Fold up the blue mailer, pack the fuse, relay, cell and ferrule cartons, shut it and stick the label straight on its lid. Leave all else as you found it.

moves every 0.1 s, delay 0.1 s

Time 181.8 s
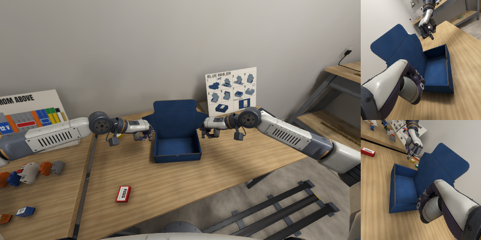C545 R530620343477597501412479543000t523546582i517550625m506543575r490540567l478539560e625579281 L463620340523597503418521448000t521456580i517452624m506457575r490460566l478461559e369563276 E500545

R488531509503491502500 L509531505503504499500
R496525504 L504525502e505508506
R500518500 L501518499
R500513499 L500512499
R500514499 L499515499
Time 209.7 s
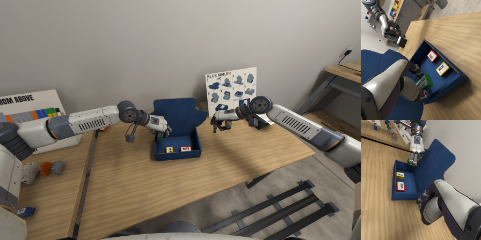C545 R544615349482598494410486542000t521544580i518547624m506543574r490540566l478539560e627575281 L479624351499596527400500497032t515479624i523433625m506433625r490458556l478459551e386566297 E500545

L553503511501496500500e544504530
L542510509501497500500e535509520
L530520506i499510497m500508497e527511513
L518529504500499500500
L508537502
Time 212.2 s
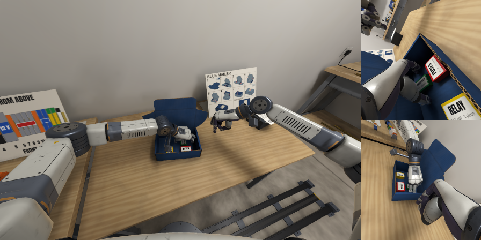C545 R544615349482598494410486542000t521544580i518547624m506543574r490540566l478539560e627575281 L506649357498596527400500491088t515505625i523399624m507405626r490459560l478460555e411580310 E500545

Li501508503r500500502l500500502
Li501511504r500500502l500500502
L500496500i500507502r500500502
L500475500r500500502
L499452500r500500502e492473505
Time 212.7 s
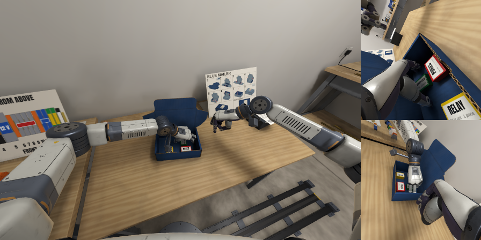C545 R544615349481598494410486542000t521544580i518547624m506543574r490540566l478539560e627575281 L506648357498596528400500491091t515506625i524400625m507401625r490460564l479461559e411580310 E500545

L494444499500499500500r500500502e487468503
L485451496500498500500
L470468493500493500500
L456482491500489500500
L445494489499486500500
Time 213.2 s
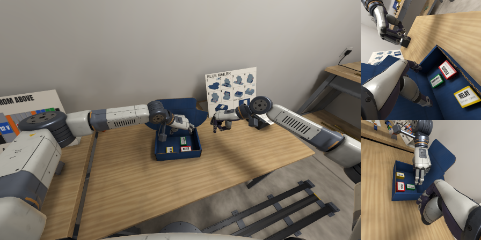C545 R544615349481598494410486542000t521544580i518547624m506543574r490540566l478539560e626576281 L499625355496596528401500486091t515506625i524401625m507401625r490460566l479460559e402568309 E500545

L440498488499485500500
L438500487500485500500e455492460
L439500487500486500500
L439500488500486500500
L440501490499486501500
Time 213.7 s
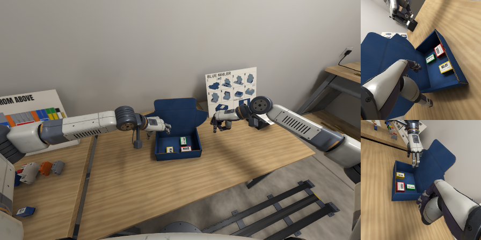C545 R544615349481598494410486542000t521544580i518547624m506543574r490540566l478539560e627575281 L469623349490596526408501462091t515506625i524401625m507401625r490460566l479460559e379565290 E500545

L440501497499485501500
L441502506500485500500
L443503518500485500500
L446503527500486500500
L446503532500486501500
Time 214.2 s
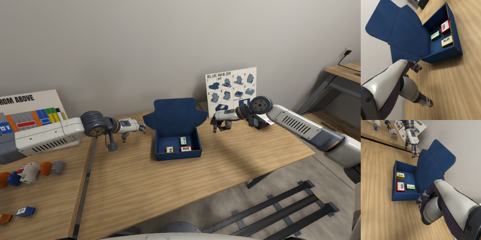C545 R544615349481598494410486542000t521544580i518547624m506543574r490540566l478539560e627576281 L438624350484596522421501439091t515506625i524401625m507401625r490460566l479460559e367562271 E500545

L446504533500485501500e498496497
L446504533500485500500e500497501
L446503533500486500500e502499505
L446503533500486500500e503500507
L447503533500485501500
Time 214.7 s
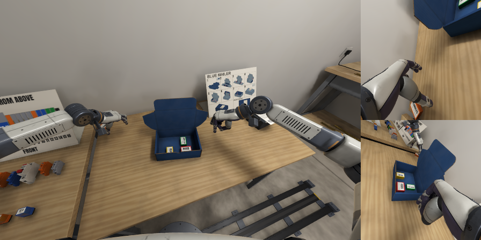C545 R544614349481598494410486542000t521544580i518547624m506543574r490540566l478539560e627575281 L409626366479596517439500421091t515506625i524401625m507401625r490460566l479460559e366561269 E500545

L446503532500485501500
L447504532501485500500
L449506531501486500500
L454510528500487501500
L469518519500491501500
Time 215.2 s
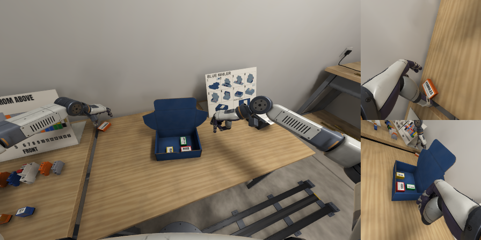C545 R544615349482598494410486542000t521544580i518547624m506543574r490540566l478539560e627575281 L382628382475596510462500407091t515506625i524401625m507401625r490460566l479460559e370563277 E500545

L485524510
L496517503
hold
L501500500
hold
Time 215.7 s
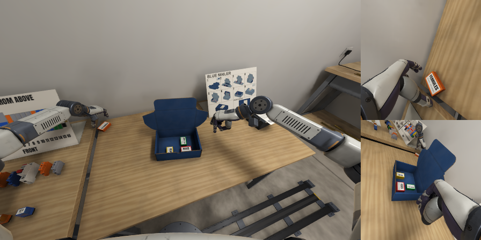C545 R544615349482598494410486542000t521544580i518547624m506543574r490540566l478539560e627575281 L373635387474596508470500405091t515506625i524401625m507401625r490460566l479460559e374567282 E500545

hold
L502515500t500496500i500506500m500505500e503503504
L503529500e506509507
L502535500t500496500i500505500m500505500e508513507
L500530501t500496500i500505500m500505500
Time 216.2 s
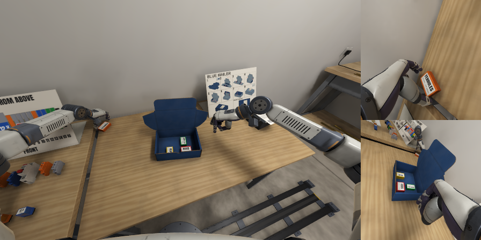C545 R544615349481598494410486542000t521544580i518547624m506543574r490540566l478539560e627575281 L374643388474596508470500405082t515503625i524406625m507405625r490460566l479460559e375568284 E500545

R500500500 L500518500t500496500i500505500m500505500
Lt500497500i500505500m500505500
L500501499t500497500i500506500m500505500
Lt500497500m500505500
Lt500497500i500506500m500505500
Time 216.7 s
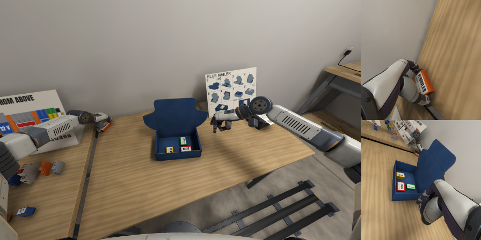C545 R544615349481598494410486542000t521544580i518547624m506543574r490540566l478539560e627576281 L374649388474596509469500405070t515497625i523413625m507413625r490460566l479460559e377572285 E500545

Lt500502500i500506500m499500500
Lm500499500
Lt500495500i500502500m500502500
Lt501485500i500504500m500507499r500500498l500500498
Lt501478499i500508500m500510498r500500497
Lt501479499i500510500m500510498r500500497l501500497
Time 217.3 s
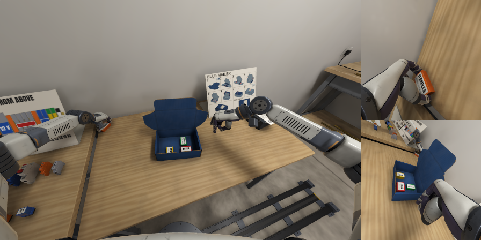C545 R544615349481598494410486542000t521544580i518547624m506543574r490540566l478539560e627576281 L374649388474596509469500405066t515496625i523415625m506415625r490460565l478460558e377572285 E500545

Lt501479499i500512500m500512499r500500497
Lm500512498r500500497l501499498
Lr500500497l500500498
Lr500500497l500500498
hold
Lm499511498r500499497l500499498
